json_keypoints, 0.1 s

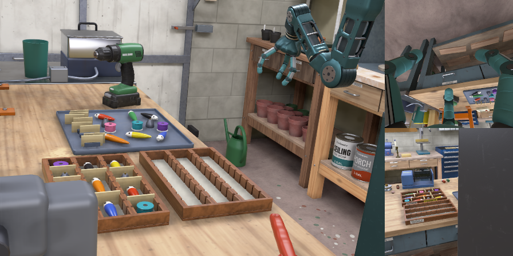R 405 -99 142, 23 21 -95, -22 96 16, 99, tips 0 -58 152, 50 29 152, -50 29 152. Base. Camera -479 1513 490, 58 -75 -30, -77 -63 8
{"arm": {"points": [377.2, -124.3, 256.2, 418.5, -156.8, 133.0, 392.2, -42.1, 151.5], "thumb": [0.0, -57.9, 152.4], "index": [50.1, 28.9, 152.2], "middle": [-50.1, 28.9, 152.2]}, "base": [0.0, 0.0, 0.000]}

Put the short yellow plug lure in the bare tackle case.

{"arm": {"points": [380.9, -122.8, 255.3, 421.7, -155.7, 131.9, 395.3, -40.4, 150.5], "thumb": [0.0, -58.3, 152.0], "index": [50.5, 29.0, 152.2], "middle": [-50.5, 29.0, 152.2]}, "base": [25.4, 0.9, 0.073]}
